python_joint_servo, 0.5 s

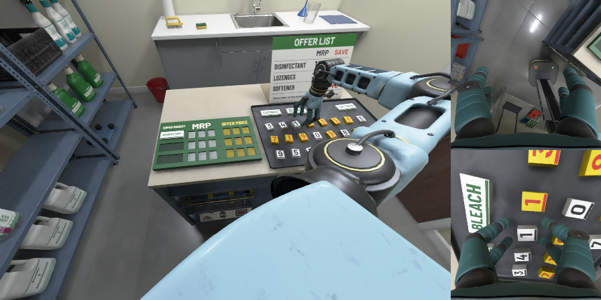R joints 72 106 -88 81 -83 76 -2, 280 -660 46, -1 1 -100, -91 40 1, 46, tips 19 -32 131, 19 31 131, -19 31 131, -19 -31 131. L joints 133 52 -116 94 -64 97 -52, 472 271 278, 0 0 -100, 0 -100 0, 112, tips 19 66 131, 19 -66 131, -19 -66 131, -19 66 131. Torso joints 719. Base. Head -40 54. Camera 108 -49 529, 45 -37 -81, -64 -77 0
right.servo_j([1.254, 1.843, -1.541, 1.415, -1.440, 1.320, -0.029])
right.gripper.move(0.046)
right.move_thumb(0.019, -0.032, 0.131)
right.move_index(0.019, 0.031, 0.131)
right.move_middle(-0.019, 0.031, 0.131)
right.move_ring(-0.019, -0.031, 0.131)
left.servo_j([2.324, 0.902, -2.033, 1.636, -1.118, 1.698, -0.915])
left.gripper.move(0.112)
left.move_thumb(0.019, 0.066, 0.131)
left.move_index(0.019, -0.066, 0.131)
left.move_middle(-0.019, -0.066, 0.131)
left.move_ring(-0.019, 0.066, 0.131)
torso.move(0.719)
base.move(0.000, 0.000, 0.000)
head.move(-0.698, 0.948)

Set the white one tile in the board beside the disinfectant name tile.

right.servo_j([1.250, 1.849, -1.551, 1.420, -1.438, 1.300, -0.030])
right.gripper.move(0.047)
right.move_ring(-0.019, -0.032, 0.131)
